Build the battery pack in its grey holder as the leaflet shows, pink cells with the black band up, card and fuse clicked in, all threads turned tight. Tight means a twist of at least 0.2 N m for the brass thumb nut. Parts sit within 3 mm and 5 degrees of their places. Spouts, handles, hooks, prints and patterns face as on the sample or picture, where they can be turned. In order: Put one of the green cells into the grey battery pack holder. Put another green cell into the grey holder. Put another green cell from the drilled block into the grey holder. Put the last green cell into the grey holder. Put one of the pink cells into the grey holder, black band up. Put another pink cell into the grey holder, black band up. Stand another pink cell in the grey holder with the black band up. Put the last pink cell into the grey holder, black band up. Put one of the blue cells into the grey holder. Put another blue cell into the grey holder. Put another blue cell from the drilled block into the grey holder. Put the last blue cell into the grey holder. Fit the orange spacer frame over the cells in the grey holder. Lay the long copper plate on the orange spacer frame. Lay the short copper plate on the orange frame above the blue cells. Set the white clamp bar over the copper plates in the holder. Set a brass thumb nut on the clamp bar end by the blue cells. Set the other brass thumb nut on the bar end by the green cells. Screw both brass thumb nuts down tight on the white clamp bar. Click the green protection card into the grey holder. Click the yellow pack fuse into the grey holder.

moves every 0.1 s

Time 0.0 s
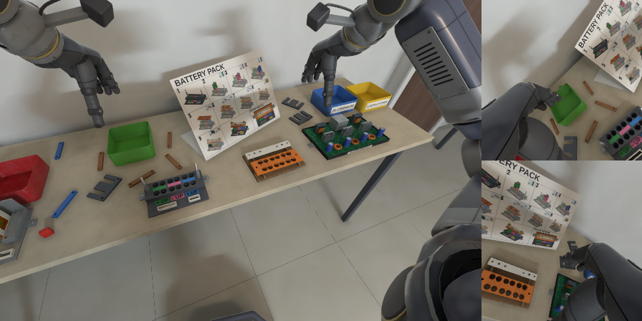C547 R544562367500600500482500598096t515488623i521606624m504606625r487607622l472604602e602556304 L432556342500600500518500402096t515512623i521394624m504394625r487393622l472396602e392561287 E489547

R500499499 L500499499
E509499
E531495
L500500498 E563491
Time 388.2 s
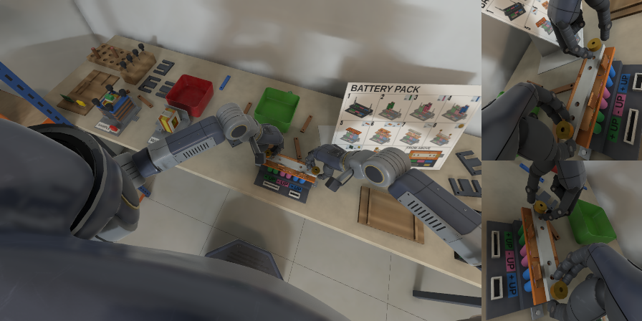C562 R559651322500600499447501585027t515526624i524567625m506567625r490540566l479539559e617589238 L521651338500600499411500454027t515474624i523432625m506433625r490460566l479461559e426615300 E522562

R500499501500481501500t500504500i500496500m500495500 L499499500501480500500t500496500i500504500m500505500
R499499500500493500500t500499500i500495500m500495500 Lt500501500i500504500m500505500
Rm500495500 L499500500i500504500m500505500
Ri500495500m501500500 Li500504500m500501500
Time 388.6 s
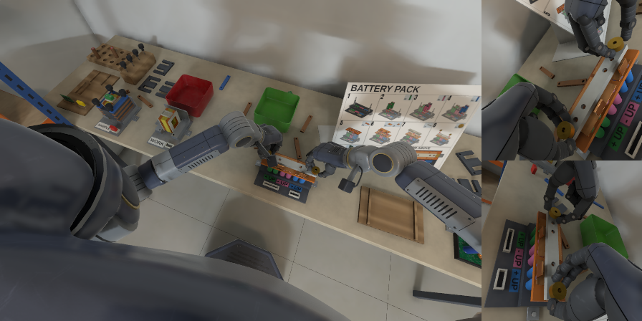C562 R559651323500600500433500574021t516526624i524562625m506562626r491540566l479539559e618585240 L521651339500600500421500439022t515474624i523437625m507438626r490460566l479461560e429619296 E522562

R499500499500507500500t500505499i500499499m500498499 L499500499500507500500i500504500
R500500498500515500500t501517496i499495498m500494497r500501498l500500499 L499500499500516500500i500504500
R500500498500522500500t502523493i498492497m499490496r500500497l500500497 L499500499500523500500t501490498i500503499m500506498r500500499l500500499
R499500498500527500500i498491497m499489495l501500497 L499500499500528500500t502479495i499508497m499511496r500500497l500500498e488477527
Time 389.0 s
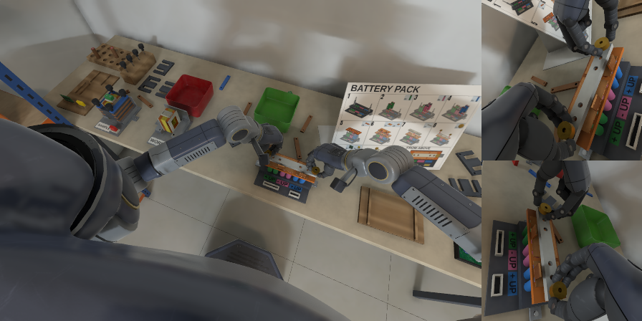C562 R559651322500600499449500586018t515529624i524561625m506562625r491540565l479539558e617589238 L521651339500600500410500457021t515474624i524439626m506438625r490460566l479461559e426615301 E522562

R499499499500530500500i498490497m499488495r500500497 L499500498500530500500t503470489i498513494m499515493l501500497
R499499500500531500500t502520494m500487495r500500497l501501498 L499500498500530500500i498514494r500500497l501499497
R500499499500527499500t503523492i498488496m500486494l500500498 L499499498500527500500t502472489i497516494m499515493r500500497
R500499499500522499500t504527490m499485493r499500497l500500498 L500499498500522500500t502474491m499514494r500500497l501499498
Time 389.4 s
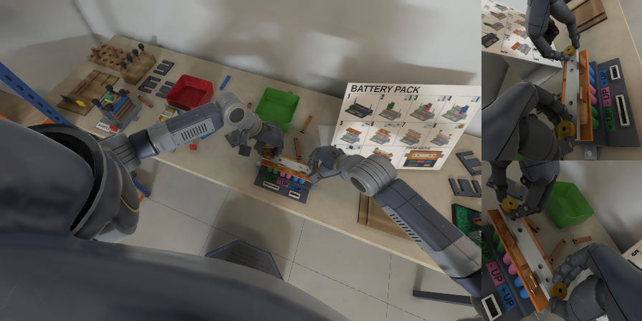C562 R559651322500600499490500600017t515530624i524561625m507562625r491540561l479540555e609602233 L521652339500600500400500500016t516470624i524438625m506440625r490460563l479460556e424606311 E522562

R500499499500514500500t503521493i498491497m499488495r499500497l500500498 L500499499500513499500r500500497l500500498
R500499499500506500500t503520494l500501498 L499499499500505499500t501480493i499513496m500510496r500500497l500500498
Rr500501497l500501498 Lt500481494l500500498
Rt503523492i499490496m500487494l500501498 Lt500479493r500499497l500499498
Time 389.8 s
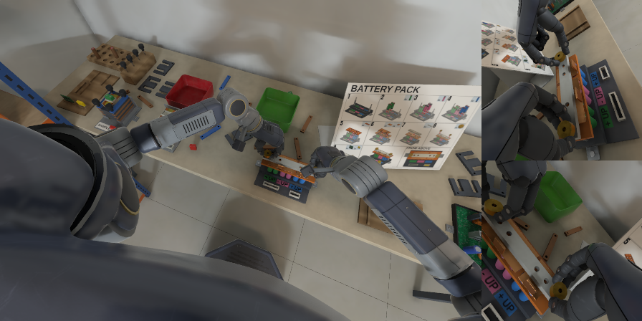C562 R559651323500600499504501600017t515529624i523560625m506562625r490540558l479540553e605606233 L522652339501600500401501512016t516471624i524438625m505441625r490460559l479460554e425605313 E522562

Rt503521493i499491497m499488495 Lt500481494i498512496r500500498
Rt501509498i499496499m500495498r500500501l500500501 Lt500492498i499505499m500504499r500500499l501500500
Rt500499500i499501500m499500500 Lt500501500i500499500m500499500r500501502l500501501
Rt500498500i499502500m500502500r500499501 Lt500502500i500498500m500498500r500500502
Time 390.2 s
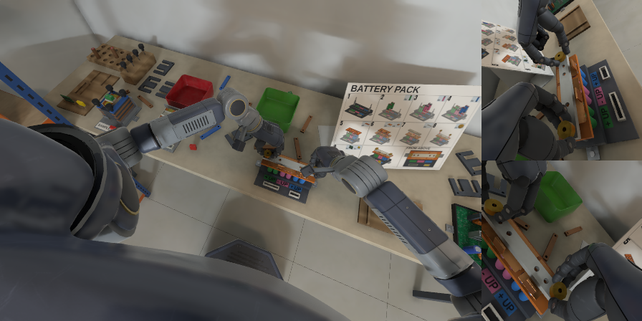C562 R559651323500600499503501600020t515528624i523562625m506563626r490540558l478541553e606606233 L522652339501600500401501512019t516472624i524437626m505439626r490460559l479460553e425605313 E522562

Rt500497500i500503500m500503500 Lt500503500i500497500m500497500
Rt500496500i500504500m500504500 Lt500504500i500496500m500497500
Rt500496500i500506500m500506500r500500502l501499502 Lt500505500i500495500m500491500r500500502l500500502
Rt500498500m500504500r500499503l501498503 Lt500502500m500491499l501500504
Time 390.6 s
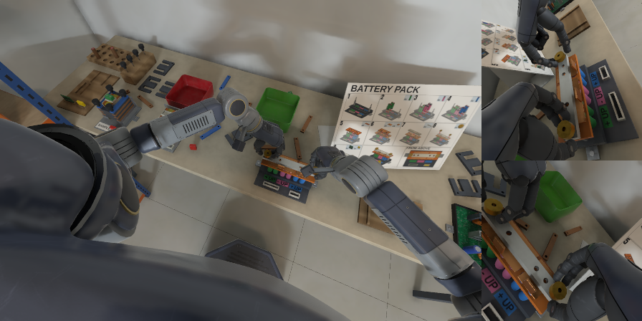C562 R559651323500600499503501600029t515524624i523567625m506568626r490540559l479540554e606606233 L521652339501600500401501512029t516477624i524432626m505433626r490460560l478461554e425605313 E522562

Rr500501505l501498503 Lt499500500m501494500
Rr500501504l500498503 Lm501499500r500500502l501500504
R499499499500499500500r500500503l500500502 L500499499500499500500r500500502l500500502
R499499499500489500500r500500502l500500502e511488502 L500499499500490501500r500500502l500500502
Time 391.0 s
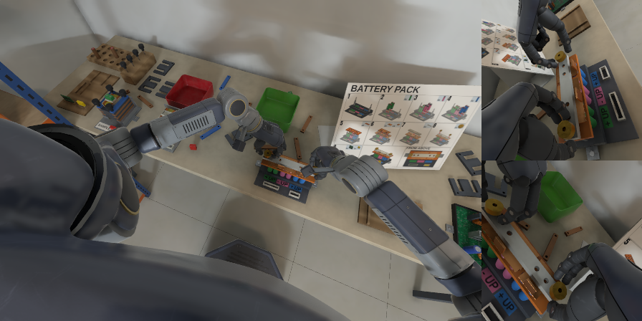C562 R559651323500600499503501600030t515524624i523569625m506569626r490540564l479538557e606606233 L521652339501600500401501511031t515476624i524431626m506430626r490460563l479461558e425605313 E522562

R499500499500477500500r500500502 L500500499500478501500r500500502
R500500498500468500500l500500502 L499500498500468500500r500500502
R500500498500463500500 L500500498500463500500r500500502
R500500499500462501500l500501501 L500500499500462500500
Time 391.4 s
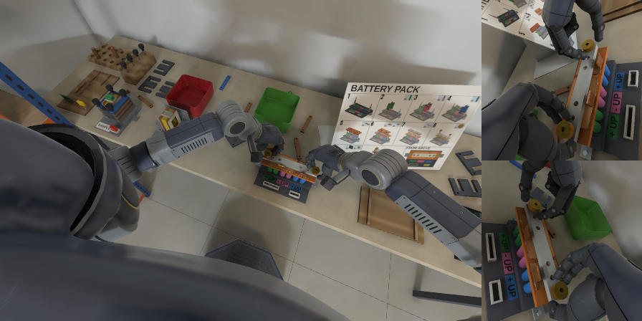C562 R559652322501600499453502588030t515524624i523569625m506569626r490540566l478538559e616591237 L522652338500600499408500461030t515476624i524431626m506430626r490460565l479461559e424611305 E522562

R501499500500464501500 L500500500500463500500
R501498501501465501500t500504500i501498500m500496499 L499500500500465500500t500497500i500504500m500504500
R499499500501467501500t500505500i501496500m500494499 L499499500501467500500t500495500i500506500m500505500e522517481
R498499499500470501500t500505500 L499499499501470501500m500506500
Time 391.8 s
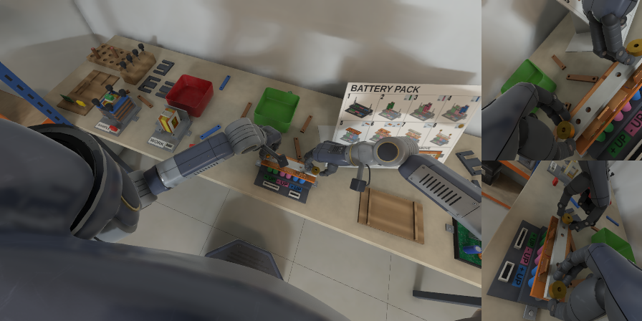C562 R559651323500600499416501554024t515527624i524566625m506565625r490540566l478539559e618582244 L521651339501600500439500420024t515474624i524435626m506434626r490460566l479461559e432621293 E522562

R498498498500480501500t500505500i500496500m500496500 L499499499500481501500t500499500i500506500m500506500
R498499499t500499500i500496500m500496500 L500500499500493500500t500501500i500506500m500506500
Rt500499500i500496500m500501500 Li500506500m500501500
R499499499500501499500i500495500 L499500499500501500500t501495499i499503499m500503499
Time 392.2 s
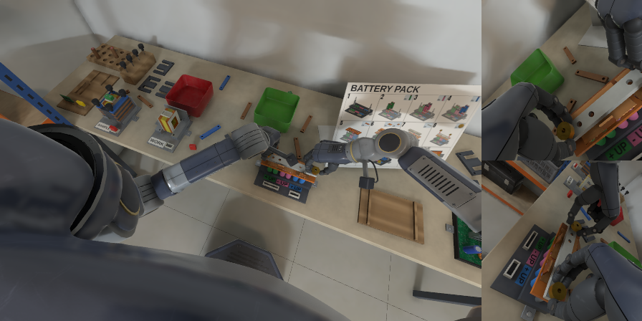C562 R559651322499600499410500543021t515527625i524562625m506563625r490540566l478539559e617584247 L521651339501600500449500414021t515474625i524440626m506438626r490460566l479461559e436623291 E522562

R499499499500507499500t501506499i499499500m500499500 L499500499500508500500t502483496i498507497m499508496r500499498l500500499
R500500499500515500500t502517496i498494498m500492498r500500498l500500498e504495493 L499500499500516500500t503473491i497512495m499513494r500500497l500500497
R500500499500522500500t502519494i498493497m500491497r500500497l501500497 L499500499501522500500t502477493m499511495l501500497
R499500499500527499500t502515495 L499500499501526500500t500479493r500500497
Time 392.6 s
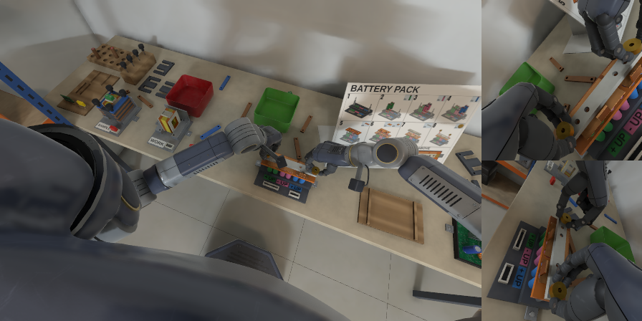C562 R559651323500600499424501565018t513530624i524562625m506562625r490540563l479539557e619582244 L522652339500600500429500430017t517471624i523440625m505439625r490460563l479461557e432621294 E522562

R499500499500528499500t503517495i499491497m500492497r500500497l501501497 L498499499500528500500t499481494i499511496m500509496r500500497l501499498
R499500499500528500500t504520494i498490497m499490496r500500497 L498499500499528500500t499478492i499512495m500510495l500500498
R499499499500529500500t505520494l500500498 L499500500500528500500t499475491i498514495m500512495r500500497l500500498e485477528
R499499499500529500500t506521493r500500497l500500498 L499499499500528500500t499472489i497515494m500513494l500500498
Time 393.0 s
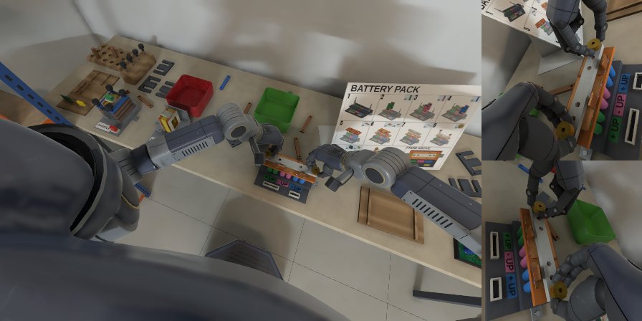C562 R559651322500600499458501591017t512530624i523561625m506562625r490540560l479540555e619584240 L521652338500600500406500466016t517471624i524440625m506440625r491460560l479460554e424612304 E522562

R499499499500529500500t507524492i498489496m500488495l500500498 L499499500500528500500r500499497l500499498
R500499500500529500500t508527490i498487495m500487494r500501497l500501498 L499500500500528500500l500499498
R500499500500526499500t509528489m500486493l500501498 L499499500500525499500t497473489l500499498
R500499499500521499500t508523492i498489496m499488495 L499499500500521499500t497478492i499513495m500510495
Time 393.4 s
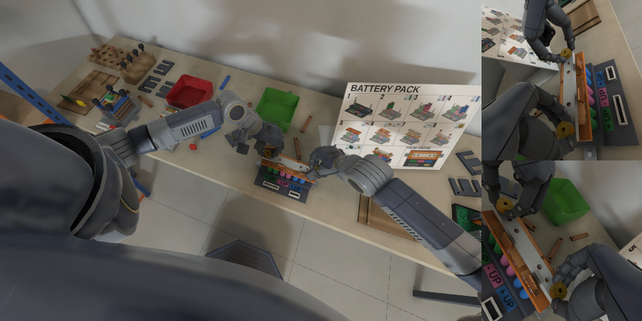C562 R559651323500600499496501600016t511530624i524561625m506562625r491541557l479541552e612598236 L521651338500600500400501504016t518470624i523439625m506440625r491459557l479459552e423604313 E522562

R500499499500512499500t503509498i499496499m500495498r500500501l500499500 L499499500500513500500t498492498i500505499m500504499l500500501
R500499499500504500500t499499500i500501500m500501500r500499501l500499501 Lt500501500i500499500m500499500r500500501
R500499499500501500500t499498500i500502500m500502500 Lt500502500i499498500m500498500
Rt500497500i500503500m500503500 Lt500503500i499497500m500497500
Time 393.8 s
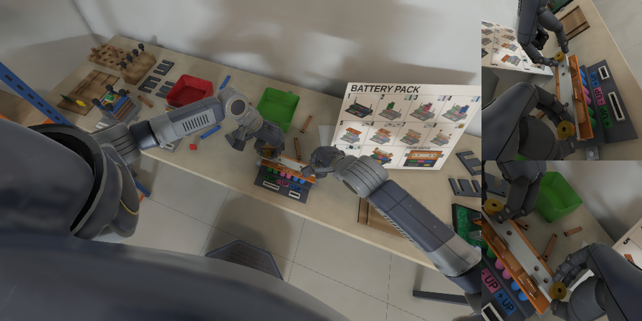C562 R559651322500600500503500600021t511528624i524563625m506564625r491540558l478540553e609602235 L521651339500600500401500512021t519473624i523437626m506437626r491459558l478459553e425603315 E522562

Rt500496500i500504500m500504500 Lt499504500i499497500m500496500
Rt502496500i500505500m500505500r500500503l500500503 Lt498505500i500493499m500493499r500500502l500500502
Rt503498500r500500504 Lt497502500i500495499
Rr500499503 Li501497500m500497500r499499504l501502503
